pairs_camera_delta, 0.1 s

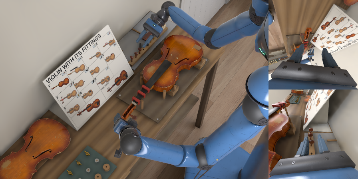R 36 -237 1924, -62 78 2, -78 -62 12, 31. L -39 130 1513, -12 -26 96, -80 -54 -25, 63. Base. Camera 2378, -2 -57 -82

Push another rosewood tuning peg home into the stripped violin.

R: position x=+0 y=+10 z=+15 rotation rx=+0.0 ry=+0.2 rz=+0.0 | L: position x=+0 y=+0 z=+0 | base forward=+0 left=+0 turn_left=+0.0
